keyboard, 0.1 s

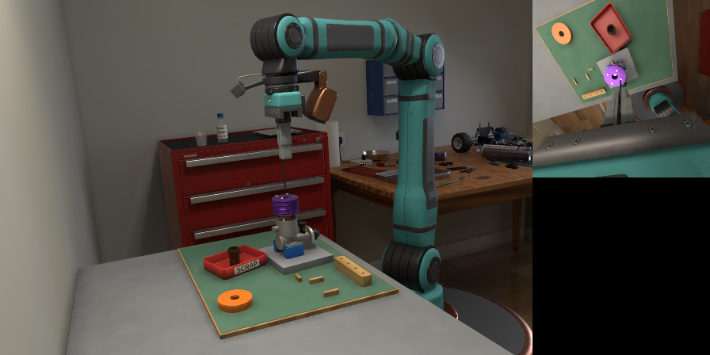R 28 138 903, 0 100 0, -25 0 97, 2. Camera 372, -2 20 98, 100 8 0

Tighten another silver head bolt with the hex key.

> q1 x2
